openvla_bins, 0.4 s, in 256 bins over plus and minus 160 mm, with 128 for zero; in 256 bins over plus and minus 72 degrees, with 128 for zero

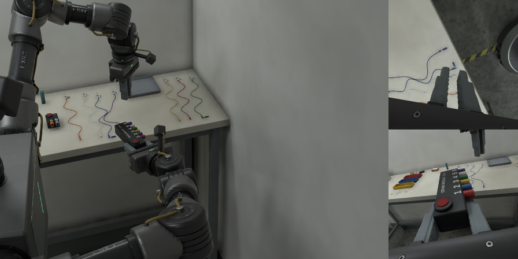R -161 42 1736, -51 -30 81, 86 -29 43, 36. L -212 -111 1979, -1 81 58, -35 54 -76, 14. Camera 1175, -1 -83 -55

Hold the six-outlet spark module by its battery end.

141 136 115 128 107 115 0 125 162 184 128 176 163 32
